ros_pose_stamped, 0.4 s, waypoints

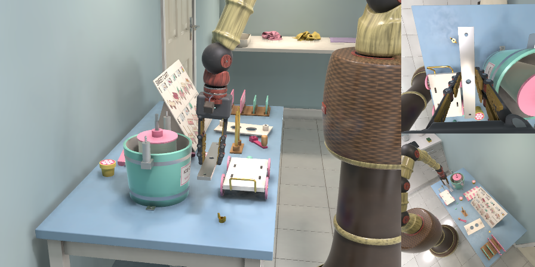R 575 338 146, 6 0 -100, 99 -13 6, 36. Base. Camera 543 1639 662, 4 -94 -33, -100 -5 0
pose: {position: {x: 0.5747, y: 0.3376, z: 0.1462}, orientation: {x: 0.750, y: 0.661, z: 0.020, w: 0.020}}
gripper: {position: 0.0356}
base: {forward: 0.0000, left: 0.0000, turn_left: 0.000}

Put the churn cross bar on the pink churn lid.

pose: {position: {x: 0.6187, y: 0.3127, z: 0.2864}, orientation: {x: 0.744, y: 0.667, z: 0.019, w: 0.017}}
gripper: {position: 0.0003}
base: {forward: 0.0000, left: -0.0001, turn_left: 0.000}
